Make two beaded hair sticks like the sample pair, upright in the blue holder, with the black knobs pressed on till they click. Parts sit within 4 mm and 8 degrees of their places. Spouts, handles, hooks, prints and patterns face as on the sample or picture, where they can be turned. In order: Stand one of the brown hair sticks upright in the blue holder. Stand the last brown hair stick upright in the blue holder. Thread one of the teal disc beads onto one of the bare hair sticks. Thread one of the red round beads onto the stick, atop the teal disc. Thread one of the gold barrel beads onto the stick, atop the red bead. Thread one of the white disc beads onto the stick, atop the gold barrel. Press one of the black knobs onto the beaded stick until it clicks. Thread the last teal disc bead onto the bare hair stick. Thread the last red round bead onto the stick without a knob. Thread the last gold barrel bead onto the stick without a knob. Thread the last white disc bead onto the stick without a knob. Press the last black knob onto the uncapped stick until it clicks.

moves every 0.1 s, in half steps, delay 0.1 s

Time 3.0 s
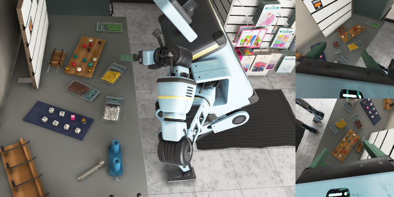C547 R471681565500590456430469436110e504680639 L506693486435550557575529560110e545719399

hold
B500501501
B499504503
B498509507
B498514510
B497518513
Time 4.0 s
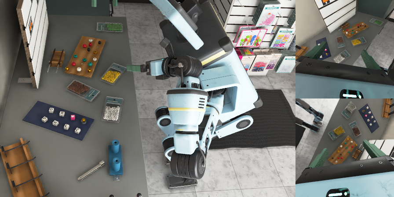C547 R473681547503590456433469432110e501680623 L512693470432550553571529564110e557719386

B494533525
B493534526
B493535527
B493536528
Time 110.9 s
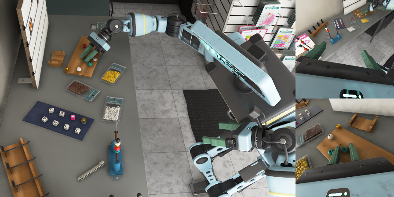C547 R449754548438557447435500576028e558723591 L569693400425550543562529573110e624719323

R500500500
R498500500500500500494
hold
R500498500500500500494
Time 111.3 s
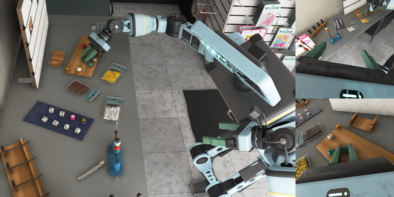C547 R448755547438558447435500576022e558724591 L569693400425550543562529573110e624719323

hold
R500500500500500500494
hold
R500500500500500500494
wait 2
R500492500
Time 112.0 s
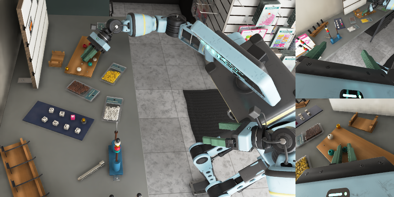C547 R448754547438558447435500576017e558724591 L569693400425550543562529573110e624719323

R501480496
R509462482
R517446467500498500500
R527434449500496500500
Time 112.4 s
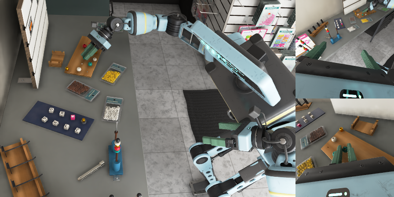C547 R450748545438557447435500576017e559722591 L569693400425550543562529573110e624719323

R533428436500496500500
R536430430500496500500
R539432423500496500500
R542444419500496500500
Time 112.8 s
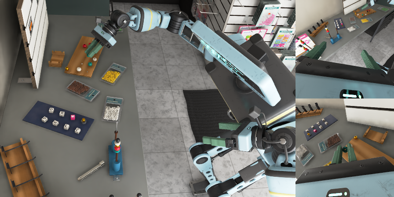C547 R457733531439557445433499574017e559719592 L569693400425550543562529573110e624719323

R544456415500494500500
R545466408e481486485
R546474406500496500500e479484483
R548476406500496500500
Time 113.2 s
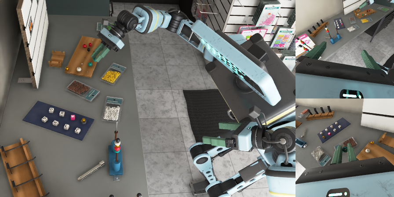C547 R466723511440557444431499572017e556716589 L569693400425550543562529573110e624719323

R548478406500496498500
R548476404500494498500
R548476404
R548476406500496500500
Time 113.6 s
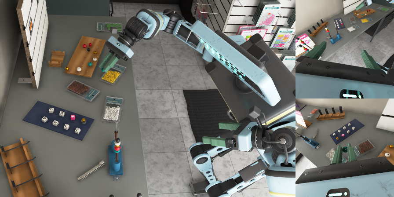C547 R477718490443557442429500570017e549714583 L569693400425550543562529573110e624719323

R550476405500496500500e460480449
R548476404500496500500e459474441
R548476406500496500500e460474437
R548478404500496500500e461474431
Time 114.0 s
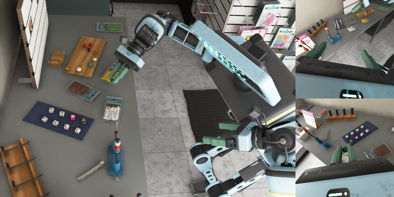C547 R488713469444557440427500568017e540710572 L569693400425550543562529573110e624719323

R548478406500496500500
R548476406500496500500
R545478408500496500500
R538486419500496500500
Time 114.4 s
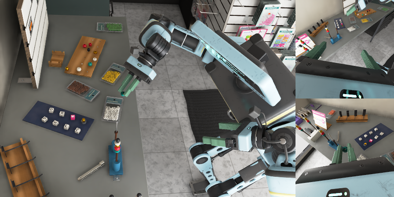C547 R498708448446557438425500566017e532704556 L569693400425550543562529573110e624719323

R529498435500496500500e487482443
R516508459
R505512481
R499510494500498500500
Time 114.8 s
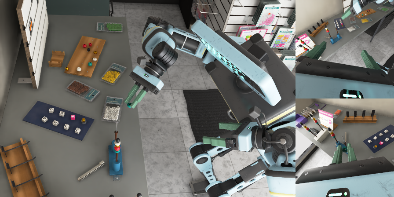C547 R503707435447557438424500564017e529700543 L569693400425550543562529573110e624719323

hold
hold
hold
R495500493
R490502485
